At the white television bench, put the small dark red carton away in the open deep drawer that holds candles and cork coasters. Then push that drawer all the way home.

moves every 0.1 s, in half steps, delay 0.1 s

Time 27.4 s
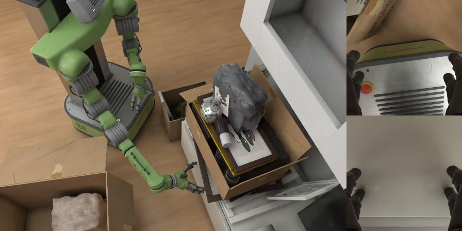C560 R532889383583549528467502594126t518428647i518572647m482573646r482426646e431842422 L455867486501600496443497418126t518574647i518426647m482426647r482574647e437835557

R526496510r500506502
Rm500494502
Rm500493503
Rm500492503r500506502 L501500503
R514492508497500501500t500498500i500502500m500494503r500504503
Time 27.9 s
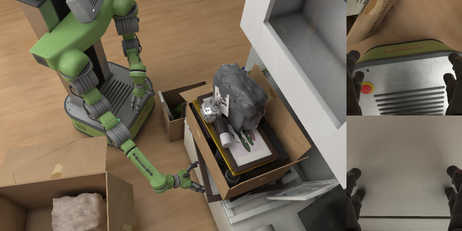C560 R534889384585545528467502595126t518428647i518572647m482575646r482426646e431842422 L455867486501600496443497418126t518574647i518426647m482426647r482574647e437835557

R493488502494500509500
R465484491493500517500
R430484475493502523500m500497501
R410484467493502528500m500503499r500498499
R419484470495500524500m500504498r500496498
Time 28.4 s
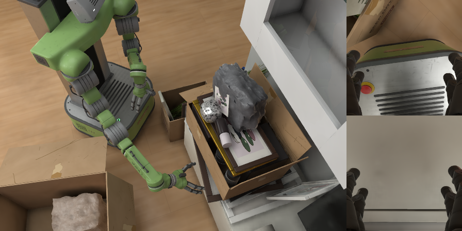C560 R522886380577559525468501595126t518426647i518574647m482570648r482430648e426842424 L455867486501600496443497418126t518574647i518426647m482426647r482574647e437835557

R440488478497500518500m500504498
R466494489497500512500
hold
R501498503m500501500 L501500503
hold
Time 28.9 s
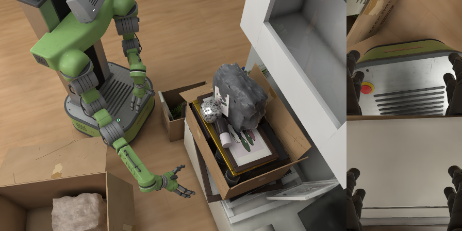C560 R513885377571566524468500595126t518426647i518574647m482573646r482426647e423841424 L455867486501600496443497418126t518574647i518426647m482426647r482574647e437835557

hold
R500498500
L500498500
hold
hold
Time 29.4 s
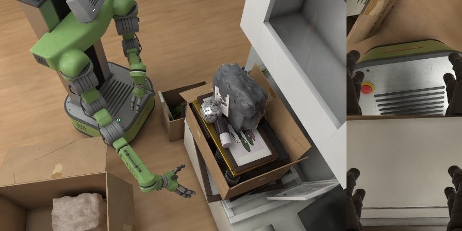C560 R513885377571566524468500595126t518426647i518574647m482574646r482426647e423841424 L456867486501600496443497418126t518574647i518426647m482426647r482574647e437835557

hold
hold
hold
hold
hold
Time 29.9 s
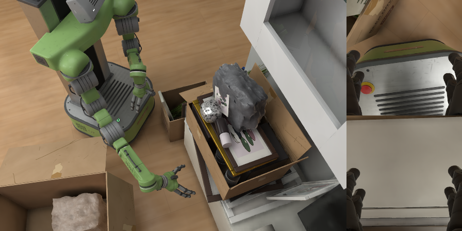C560 R513885377571566524468500595126t518426647i518574647m482574646r482426647e423841424 L456867486501600496443497418126t518574647i518426647m482426647r482574647e437835557

done
